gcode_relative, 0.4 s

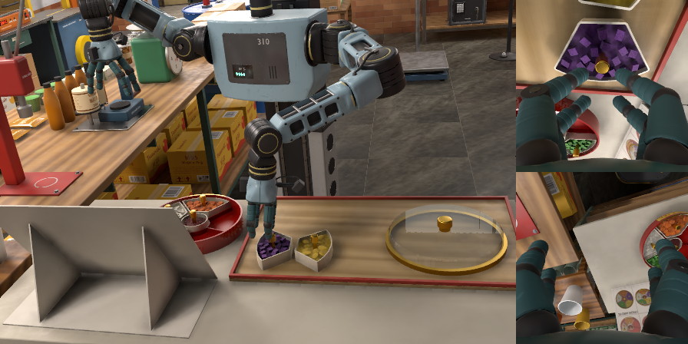R 351 -320 331, 0 0 -100, 0 100 0, 112, tips 19 -66 131, 19 66 131, -19 66 131, -19 -66 131. L 524 196 78, 4 -12 -99, 94 34 0, 27, tips 18 22 131, 19 -22 131, -19 -21 131, -19 21 131. Base. Camera 1523 803 751, -78 -47 -42, -46 88 -12

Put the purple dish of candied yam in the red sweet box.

T2 G91 G1 X-0.3 Y-0.1 Z-13.4 A0.0 B0.0 C0.0 S16.6
T2 M100 (thumb) 0.0 -5.0 0.0
T2 M100 (index) 0.0 5.1 0.1
T2 M100 (middle) 0.0 4.1 0.0
T2 M100 (ring) 0.0 -4.1 0.1
